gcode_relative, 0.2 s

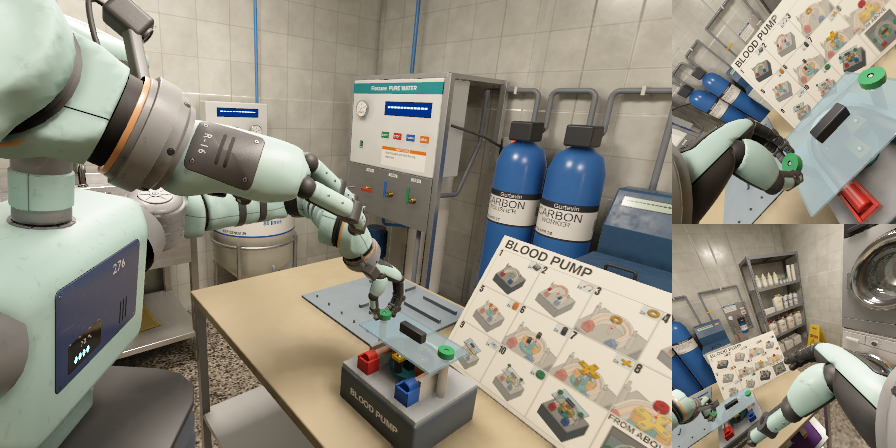R 374 -156 438, 22 80 -56, 96 -29 -4, 81, tips 13 -10 103, 18 89 104, 3 90 105. L 507 184 160, 0 0 -100, -82 -57 0, 19, tips 13 -23 104, 20 -55 105, 5 -54 105. Base. Camera 402 -474 516, 1 96 -28, 100 0 5

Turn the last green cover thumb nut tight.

T1 G91 G1 X0.0 Y0.3 Z0.0
T2 G91 G1 X0.0 Y0.0 Z0.0 A0.0 B0.0 C-0.4 S2.8
T2 M100 (thumb) 0.5 -4.9 -2.0
T2 M100 (index) 0.0 2.3 -0.6
T2 M100 (middle) 0.0 2.1 -0.9
